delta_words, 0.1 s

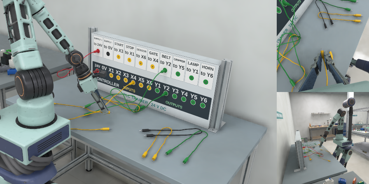R -116 704 1356, 46 88 6, 12 1 -99, 11. Base. Camera 796, 2 41 91, 100 -6 0

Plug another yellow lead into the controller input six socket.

R left 16 up 15 away 1 tipnear 1 ccw 3 tipleft 1 close 11
